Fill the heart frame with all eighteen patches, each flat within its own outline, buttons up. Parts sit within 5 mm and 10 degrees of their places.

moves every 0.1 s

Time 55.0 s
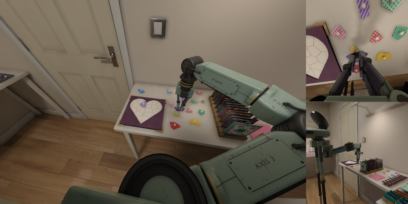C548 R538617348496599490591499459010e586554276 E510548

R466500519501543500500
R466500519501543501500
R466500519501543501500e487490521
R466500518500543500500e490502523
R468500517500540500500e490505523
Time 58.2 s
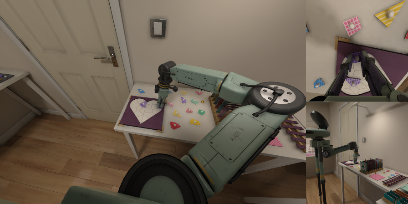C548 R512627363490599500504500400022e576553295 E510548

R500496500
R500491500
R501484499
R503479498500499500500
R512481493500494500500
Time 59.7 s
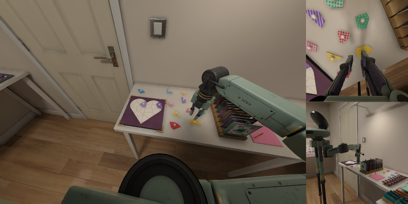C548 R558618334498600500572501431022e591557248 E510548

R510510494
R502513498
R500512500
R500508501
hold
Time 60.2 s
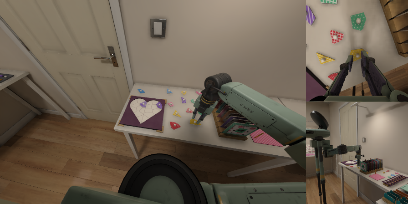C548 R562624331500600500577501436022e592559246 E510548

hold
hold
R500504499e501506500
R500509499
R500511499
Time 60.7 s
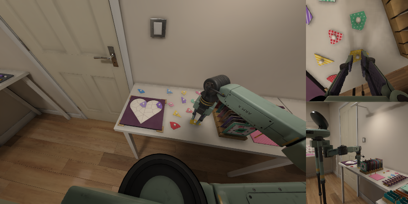C548 R562626331500600500577500436022e592561246 E510548

R500510499
R500508500
R500505500
hold
hold
R500500500
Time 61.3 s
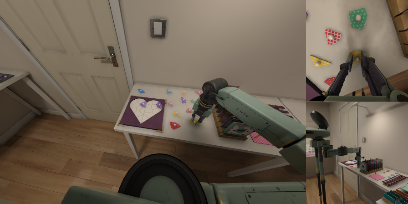C548 R562629331500600500577501436022e592563246 E510548

hold
R500500500500499500485
hold
hold
hold
hold
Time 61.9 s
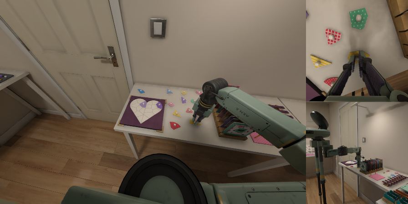C548 R562629331500600500577501437010e592563246 E510548

hold
R499499500500500500496
R495495502500498500500
R489488504500495500500
R474478509500488499500
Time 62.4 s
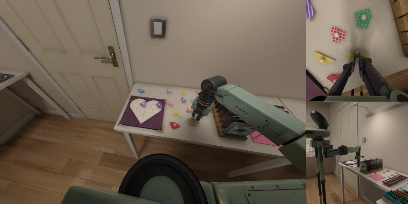C548 R560627332500600500579501439009e592562247 E510548

R458470515500481499500
R447477519499476500500
R441487521499473501500
R439496521500472501500
R439499521500472501500
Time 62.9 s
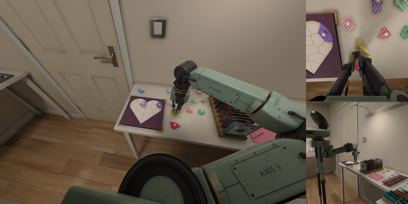C548 R529617342500600500599500484009e588556270 E510548

R440500521500473500500
R443500520501475500500e478504553
R455501515501480501500
R469504511500486501500
R485511506500492501500
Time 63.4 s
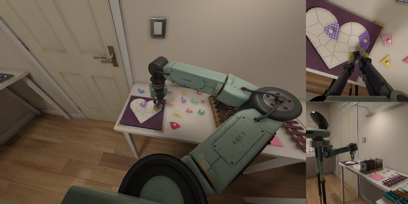C548 R506618351500600500598500521009e578557295 E510548

R495517502
R500515500
R500509500
R500504500
hold
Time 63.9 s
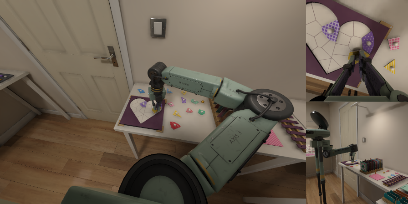C548 R505624351500600500598500522009e577560297 E510548

hold
R500502500500501500500
R500505500
R500506500500501500500
R500506499
R501505499
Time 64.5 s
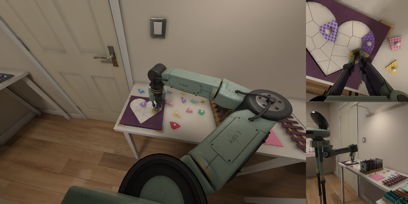C548 R505626351500600500598500520009e578561297 E510548

R502504500
R501502500
R500501500
R500501500
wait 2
R500501500500500500512
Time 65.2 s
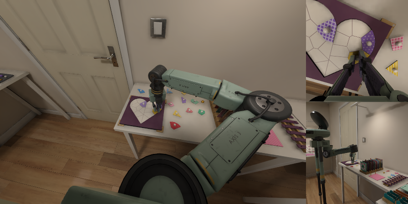C548 R506627351500600500598500520009e578561297 E510548

hold
hold
hold
hold
hold
R500497500
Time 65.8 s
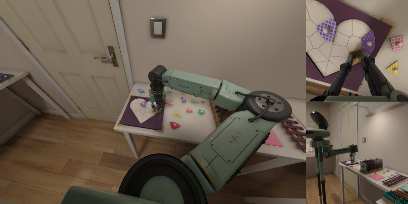C548 R506627351500600500598500520021e578562297 E510548

R500491500
R501484501
R501478502500499500500
R505481509500494500500
R512490521500487500500
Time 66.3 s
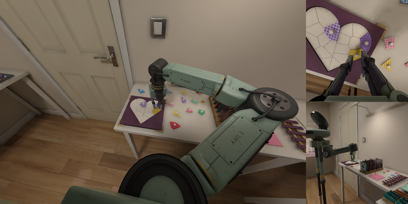C548 R507619352500600500597500524021e577558296 E510548

R519497536500478500500
R525500547500471499500
R528501553500467499500
R529501555500466500500
R530501555501466500500
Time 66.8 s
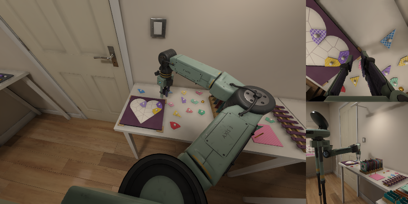C548 R519618377500600499573501568021e573563304 E510548

R530500555501466500500
R525500547501470499500
R517501534501479499500
R511504520502487499500
R505510509
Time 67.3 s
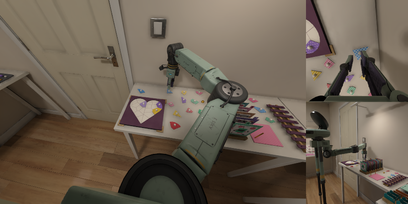C548 R531619398500600499535501594021e564566314 E510548

R501512503
R500511501
R500507500500500500500
hold
hold
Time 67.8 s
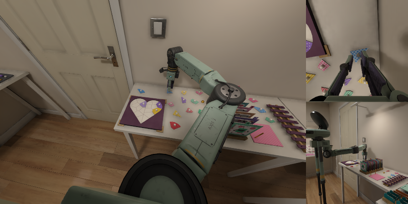C548 R531624398500600500534500594021e564568314 E510548

hold
R500505501
R501509502
R501511502
R500510502
R499508501
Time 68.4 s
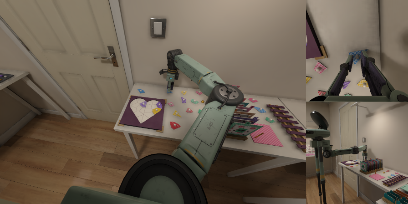C548 R531628399500600500534500594021e564570315 E510548

R500506500
hold
hold
hold
R500500500500500500486
hold
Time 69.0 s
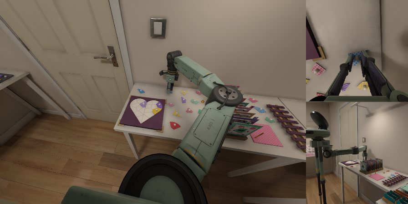C548 R531629399500600500534500594021e564571315 E510548

hold
hold
hold
hold
R499496499500498500496
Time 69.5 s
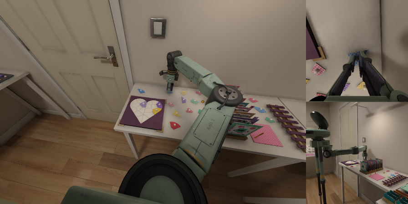C548 R531629399500600500534500594010e564571315 E510548

R496491496500495500500
R491481487500487500500
R484471476500475500500
R478470468500465500500
R474481464499460500500
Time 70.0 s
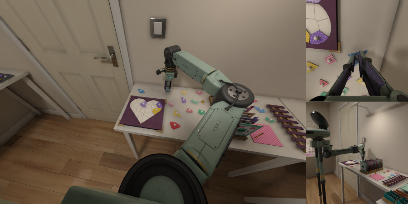C548 R525618390500600501500499600010e568565310 E510548

R473493462499458500500
R473498461499457500500
R473500460499457500500e509506491
R473500461499457500500e507509494
R473501461499458500500
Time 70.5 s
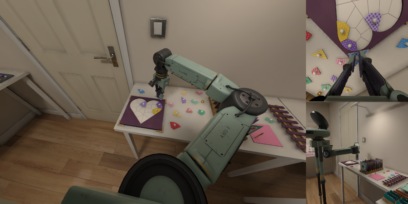C548 R511617369501600501430500571010e573567305 E510548

R472501461499457500500
R473501462499458500500
R472500460498457500500
R473500461498458500500
R472500461499457501500
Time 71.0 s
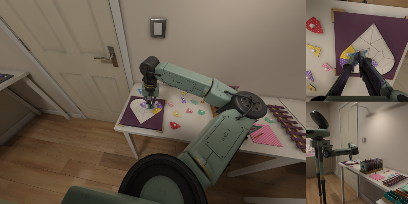C548 R497617350501600501400501508010e574569304 E510548

R476501467499463501500
R481503474499471500500
R487508483499481500500e498493502
R494516492500492500500e500489498
R499518498
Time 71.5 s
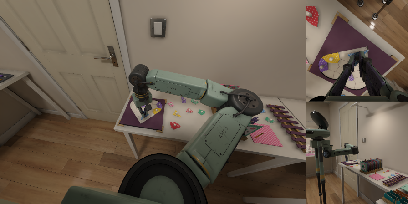C548 R487620336501600500410501455010e572567306 E510548

R500513500
R500508500
R500503500500500500500
hold
hold
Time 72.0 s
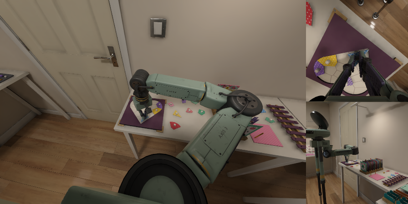C548 R487624336500600500411500455010e572569306 E510548

R500502501500501500500
R500504501
R500506500500501500500
R500506500
R500505500
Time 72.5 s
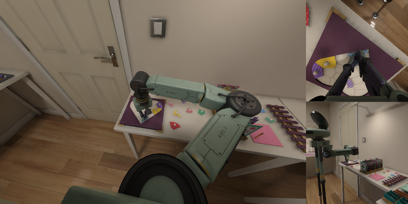C548 R487627336500600500410500457010e572570306 E510548

R500503499
R500502498
R500502499
hold
hold
R500500500
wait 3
R500500500500500500512
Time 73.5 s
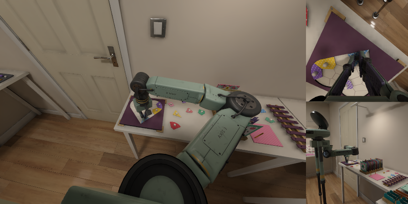C548 R487627336500600500410500457010e572570306 E510548

hold
hold
hold
R500498500
R500492500
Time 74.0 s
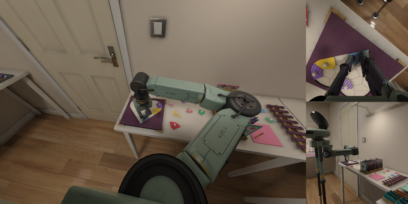C548 R487627336500600500410500457022e572570306 E510548

R501485500
R503479501500502500500
R513480502500506500500
R531489506500514500500
R549497510500522500500
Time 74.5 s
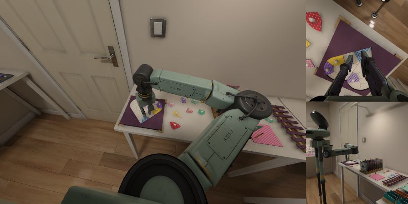C548 R494619337500600501406500466022e576566301 E510548

R561500513499527500500
R566500513500530500500
R569500514500531500500
R563500512500528500500
R553501510500524499500
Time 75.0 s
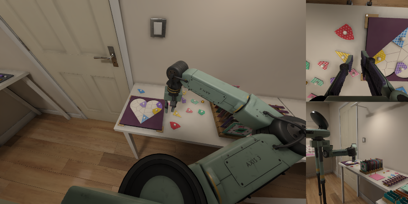C548 R528619344499600500402499518022e588568278 E510548

R535503507500516499500
R517508504500508499500
R505512502
R501511501
R500508500
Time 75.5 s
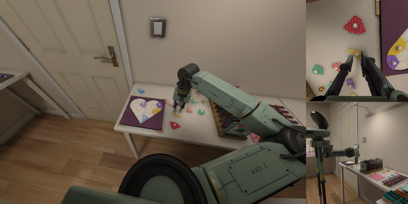C548 R538623346500600500406500533022e590570273 E510548

hold
R499501500
hold
hold
R500504499
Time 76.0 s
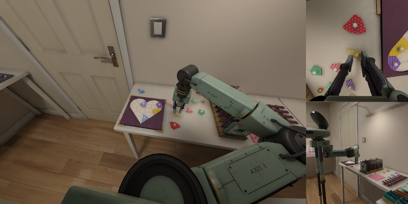C548 R538624346500600500406500533022e590570273 E510548

R501509499
R501511499
R500511500
R500508500
R499505500
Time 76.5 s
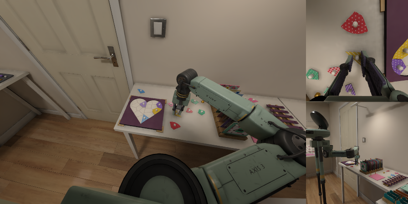C548 R538629346500600500406500533022e590573273 E510548

R500502500
R500501500
hold
hold
R500500500500501500485
hold
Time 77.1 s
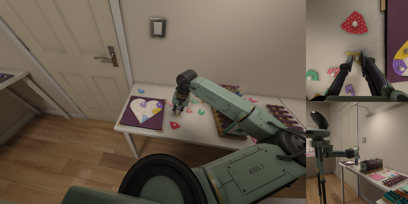C548 R538629346500600500406500534020e590573273 E510548

hold
hold
hold
hold
R499499500500500500496
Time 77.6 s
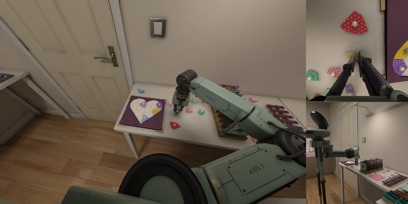C548 R538629346500600500406500534010e590573273 E510548

R495494499500501500500
R489488498500503500500
R474478496500508500500
R458471494500513500500
R446476492500516500500
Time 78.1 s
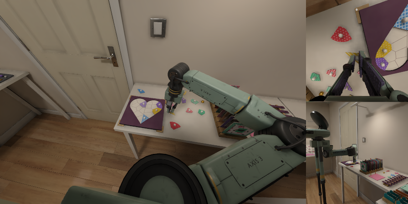C548 R524619344501600500412500547009e588567278 E510548

R440487491500518501500
R437495491500519501500
R437499490500519501500
R440500491500519501500
R444501491500518501500
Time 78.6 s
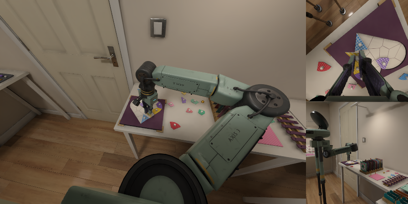C548 R491617339501600500433500574009e575558299 E510548

R456502493500514501500
R470504496500509501500
R484510498500505501500
R495516500
R499515500
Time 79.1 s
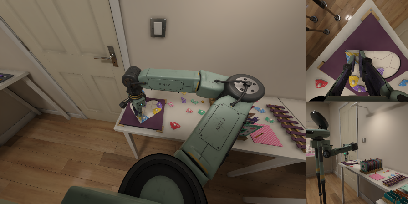C548 R480622337500600500442500582009e566556310 E510548

R500510500
R501505500500500500500
hold
R500500500
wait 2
R500502500500501500500
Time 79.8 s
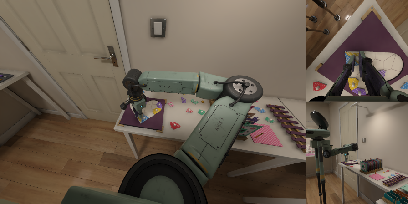C548 R480624337500600500442500582009e566558310 E510548

R501504500500502500500
R501506500
R500506500
R500505499
R500503498
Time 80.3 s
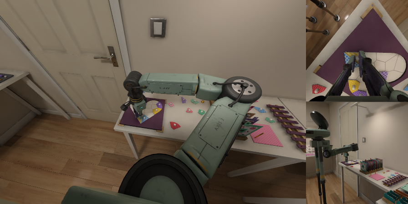C548 R480627337500600500444500583009e567559310 E510548

R501502498
hold
hold
R500501500
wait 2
R500501500500500500512
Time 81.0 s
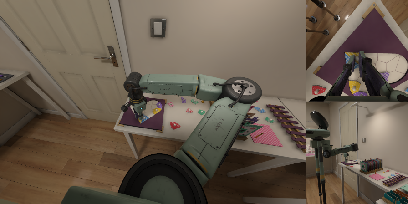C548 R481627336500600500444500583009e567559310 E510548

hold
hold
hold
R500496500
R500489500
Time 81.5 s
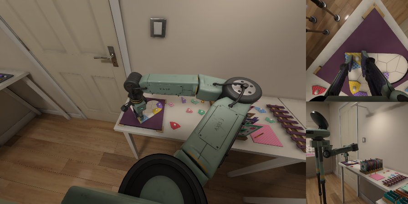C548 R481627336500600500444500583021e567559310 E510548

R500482501500501500500
R500477504500502500500
R499481516500508500500
R498491534500517500500
R496498550500525500500
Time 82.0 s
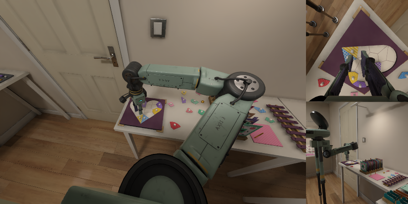C548 R480618344500600500455500589022e564554311 E510548

R496500561500531500500
R496500566500533500500
R496500569501534500500
R496500570501535500500
R496500569501535500500
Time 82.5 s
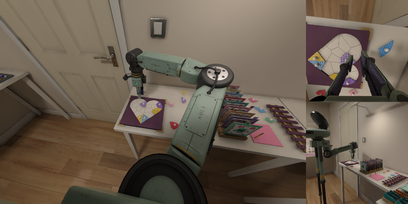C548 R478618378500600499513501599021e549555323 E510548

R496500561502531500500
R497501549502524500500
R498505532502516500500
R499511516501508500500
R500514505
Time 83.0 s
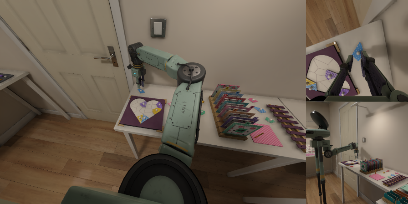C548 R477619400500600499549501587022e535558331 E510548

R500512501
R500507499
hold
R500501500
hold
hold
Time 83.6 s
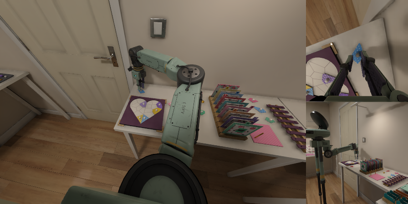C548 R477624400500600500549500587021e535560331 E510548

R500505500
R500509501
R500511501
R500510500
R501508500
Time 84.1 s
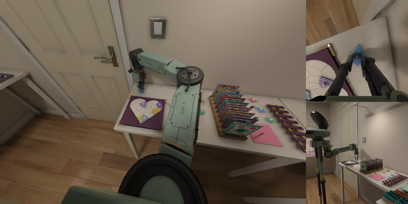C548 R477628400500600500549500587022e535562331 E510548

R501505500
R500503500
hold
hold
hold
R500500500500500500485
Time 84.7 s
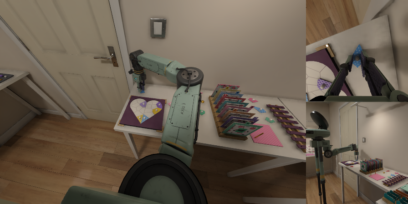C548 R477629400500600500549500587021e535562331 E510548

hold
hold
hold
hold
hold
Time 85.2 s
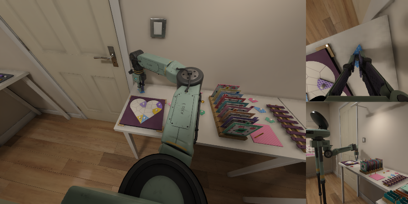C548 R477629400500600500549500587009e535562331 E510548

R499497499500499500496
R499492497500496500500
R498483492500488500500
R496473485500477500500
R494474479500468499500
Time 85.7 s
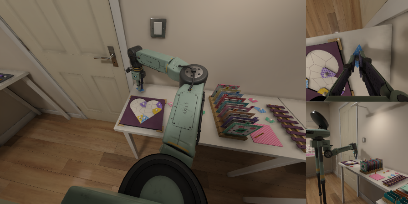C548 R475621396500600500527500596009e537559330 E510548

R492484475500463499500
R491493473499460500500
R492498473499460500500
R492500474499460500500
R492501474499460500500
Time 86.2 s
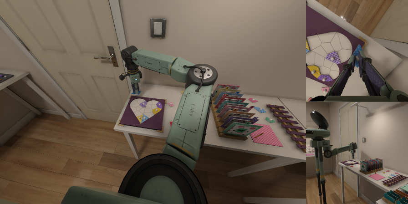C548 R472618383500600500462500593009e543557327 E510548

R491500474499459500500
R492500474500461500500
R493500478500467500500
R495502484499475500500
R497506491499486500500
